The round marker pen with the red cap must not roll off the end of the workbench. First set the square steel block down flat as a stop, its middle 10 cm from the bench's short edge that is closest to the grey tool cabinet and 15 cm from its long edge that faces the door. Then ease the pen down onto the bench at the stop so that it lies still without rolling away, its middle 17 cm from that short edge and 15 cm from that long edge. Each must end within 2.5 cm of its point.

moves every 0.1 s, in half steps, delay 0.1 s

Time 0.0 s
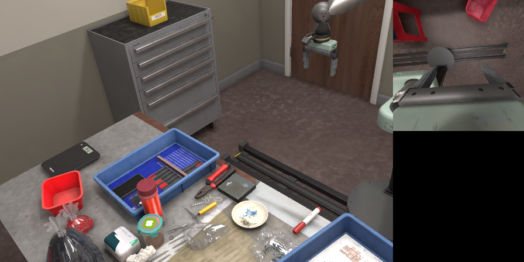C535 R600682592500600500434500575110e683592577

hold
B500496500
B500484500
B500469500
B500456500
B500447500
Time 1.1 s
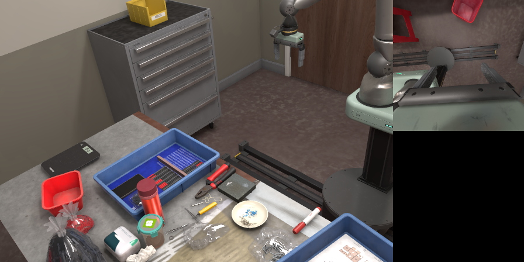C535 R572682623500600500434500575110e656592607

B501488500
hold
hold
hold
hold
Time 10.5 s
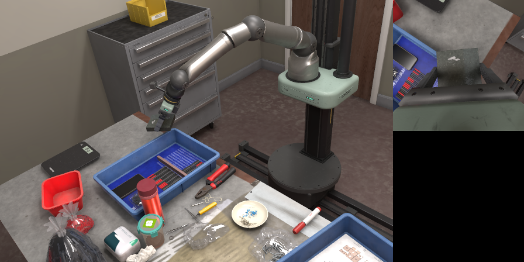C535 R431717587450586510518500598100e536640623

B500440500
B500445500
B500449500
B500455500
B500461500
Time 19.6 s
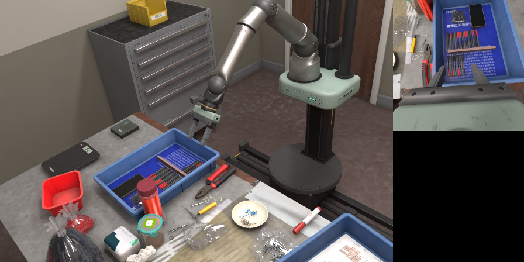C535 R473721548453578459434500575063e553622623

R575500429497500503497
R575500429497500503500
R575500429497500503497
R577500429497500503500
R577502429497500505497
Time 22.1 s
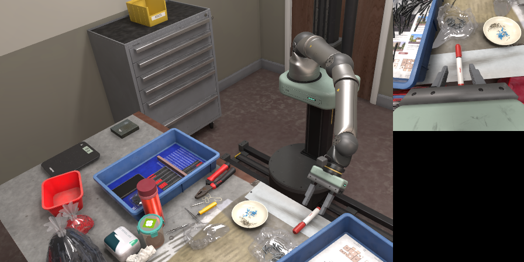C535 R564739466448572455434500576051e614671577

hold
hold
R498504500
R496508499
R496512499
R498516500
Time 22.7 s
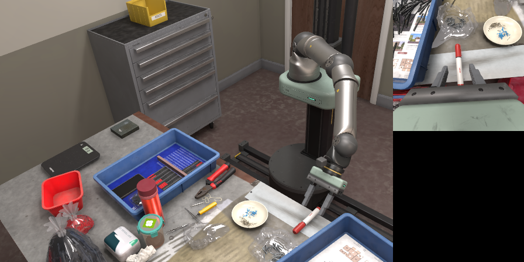C535 R563740466448572455434500575051e613673577

R498524500
R500530500
R500526500
R500518500
R498508500
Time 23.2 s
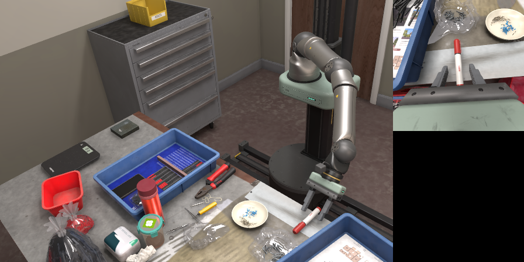C535 R563747466448572455434500575051e613676576

hold
hold
R502500500500498500461
hold
R500500500
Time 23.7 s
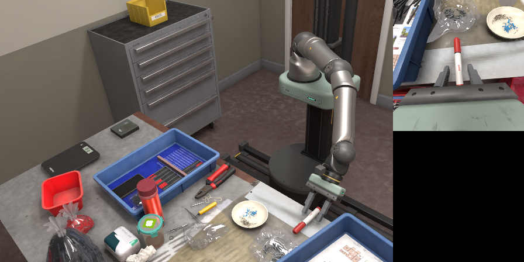C535 R563748466448572454434500575016e613677576

hold
R500498500
R500484500
R497468503
R484454515
R467446529
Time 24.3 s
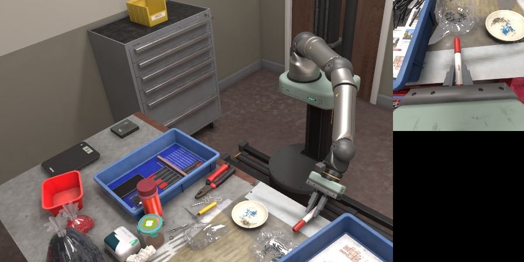C535 R563743466448572454434500575016e614671577

R449444546
R438448558500502500500
R432450565
R430452564
R428458566
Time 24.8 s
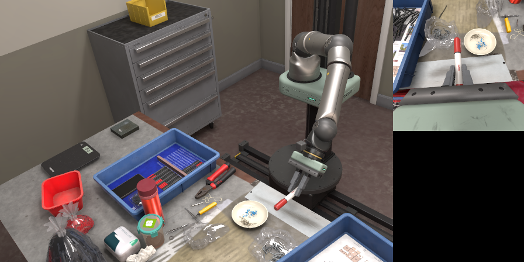C535 R547728481448572454434500575016e611648584

R425466567
R425472569
R423480571
R421488570
R421492570
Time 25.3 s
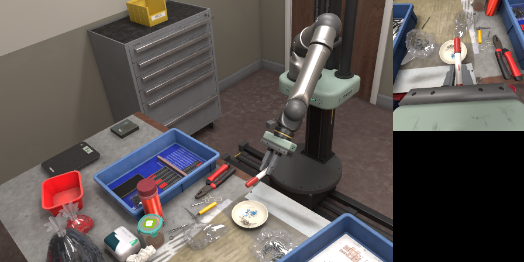C535 R526720500448572454434500575016e599633592

R420496572
R423500571
R423500571
R422500573
R422500573
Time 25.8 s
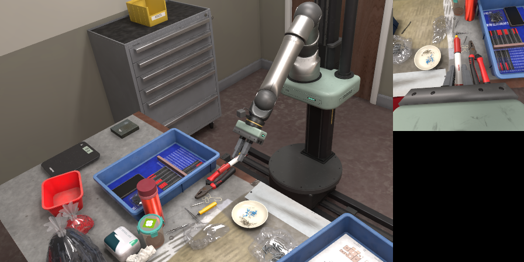C535 R506720517448572454434500575016e586626600

R423500571
R423500571
R423500571
R423500571
R422498573
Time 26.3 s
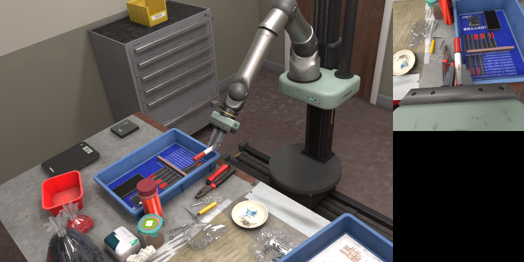C535 R482720539448572455434500575016e563621616

R420500572
R421500570
R423502571
R423500571
R422500573
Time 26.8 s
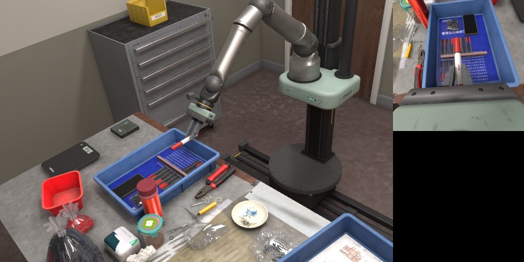C535 R462720557448572455434500575016e547622631

R422500573
R422498573
R422500573
R421502570
R421502570
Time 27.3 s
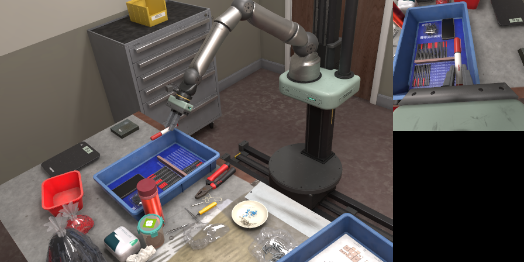C535 R438720579448572455434500575016e528632655

R423508571
R425516571e457564566
R425528569e458574560
R425536569e463576545
R431544562
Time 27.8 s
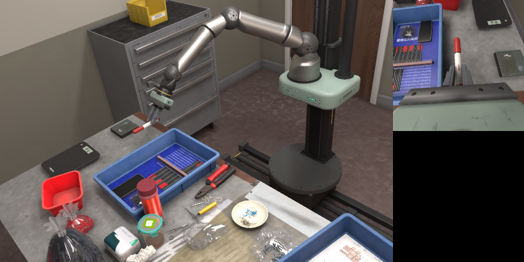C535 R419723596448572455434500575016e519646669

R434552559
R438554556
R448550548
R461538536
R474526525500500500500
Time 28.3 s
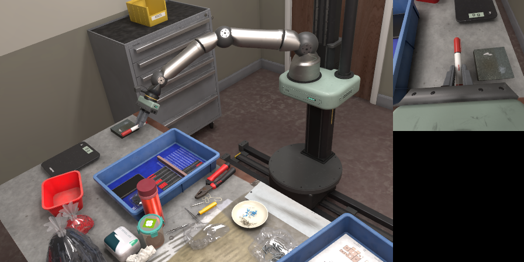C535 R400738613448572454434500575016e511672674

R487512511
hold
R500498498
hold
hold
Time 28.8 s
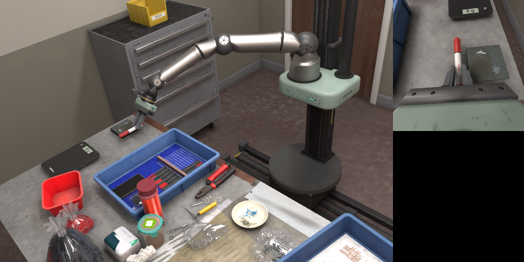C535 R398740616448572454434500575016e510675674

hold
R500508500
R500516500
R500520500
R500520500
R500520498
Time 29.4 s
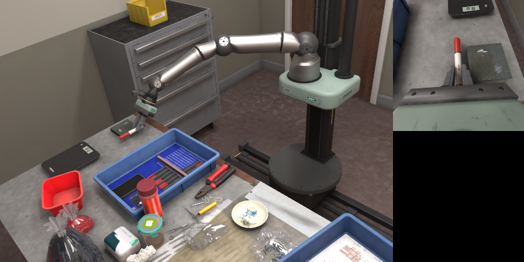C535 R398743616448572454434500575016e510677673

R500516498
R500512500
R500512502
R500508500
hold
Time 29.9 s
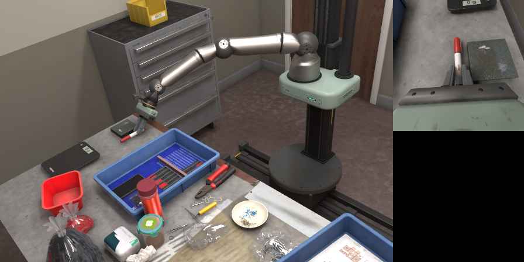C535 R398747616448572454434500575016e510680673

R500502500
hold
R500502500500500500510
R500502500500500500509
hold
hold
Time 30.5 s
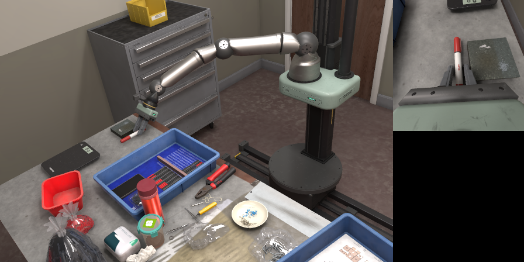C535 R398748615448572454434500575025e510680673

R500496500
R502486500
R503472503500500500504
R507458506
R512446509500500500535
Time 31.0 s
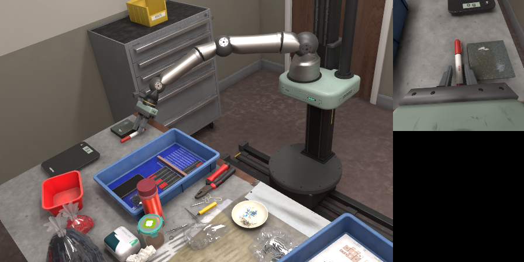C535 R398744616448572454434500575029e510677674

R527438518
R539436527500500500538
R544436530
R543444528500498500517
R532456522
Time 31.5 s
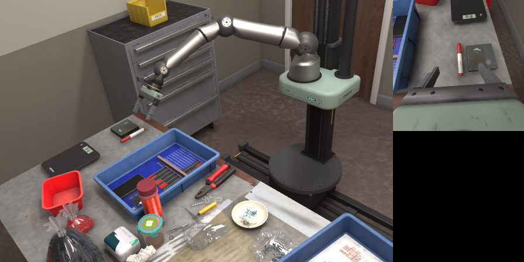C535 R409725623448572454434499575110e517654686

R522472513
R511486505
hold
hold
hold
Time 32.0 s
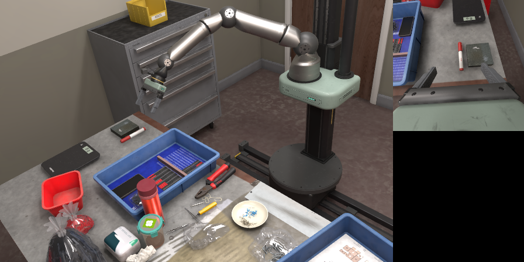C535 R412721625448572454434500575110e519649689

hold
hold
hold
hold
hold
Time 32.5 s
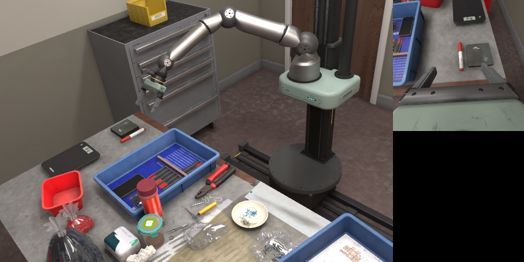C535 R411721625448572454434500575110e519649689

hold
hold
hold
hold
hold
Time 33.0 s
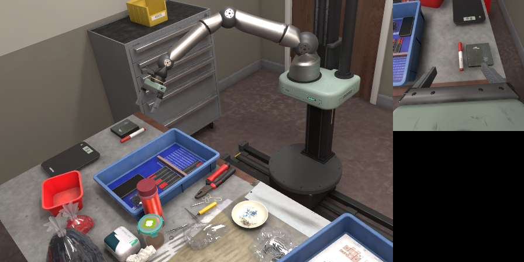C535 R411721625448572454434500575110e519649689

done
